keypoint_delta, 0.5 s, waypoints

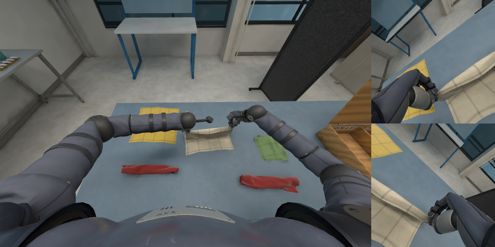R 274 604 418, 1 99 -11, -12 11 99, 0, tips 15 42 122, 21 55 125, 4 54 124, -13 51 122, -28 53 109. L 11 605 383, 1 99 -12, 11 -12 -99, 0, tips 16 -42 123, 20 -56 125, 4 -55 124, -12 -51 122, -28 -52 109. Base. Head 0 54. Camera 715, 0 81 58, 100 0 0

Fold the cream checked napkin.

R496489555499504523499500523t501507497i500494498m500499500l500501500 L495488556499504518498501527t500493498i500507498m500501499r500500500l500500500 B500500500 E500500
